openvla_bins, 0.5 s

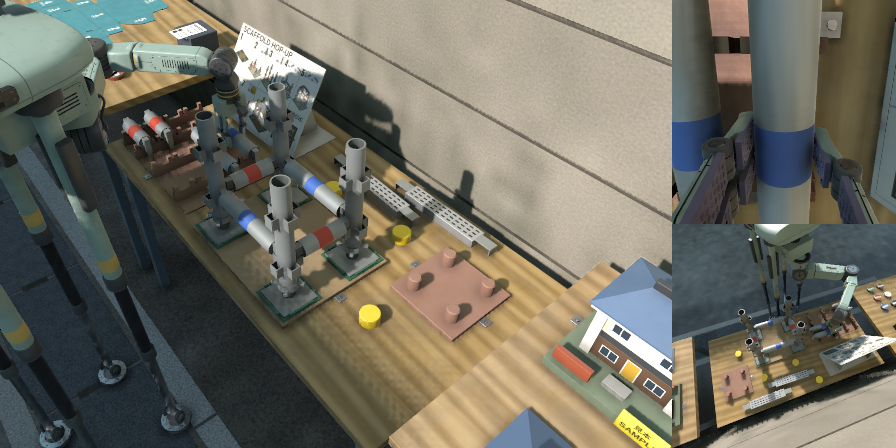R -309 -267 1724, 0 72 70, 78 -44 45, 41. Base. Camera 1770, 0 -72 -69

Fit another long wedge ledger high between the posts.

129 119 119 128 128 128 68 128 128 128
